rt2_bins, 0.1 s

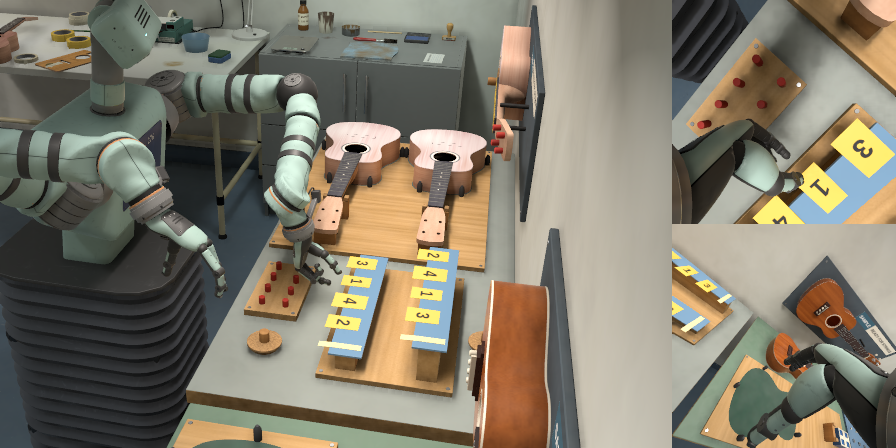R 381 -435 287, 0 0 -100, 97 -25 0, 81, tips 13 -10 103, 18 89 104, 3 90 105. L 507 -18 46, 82 1 -57, 57 0 82, 13, tips 13 -22 105, 13 -57 105, 5 -37 63. Base. Camera 779 -1355 934, -17 86 -49, 98 20 2

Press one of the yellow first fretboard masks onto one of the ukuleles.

0 128 128 128 128 128 128 0 128 128 128 128 128 128 128 128 128 128 128 128 128 128 128 214 128 128 128 128 128 128 128 128 128 128 128 128
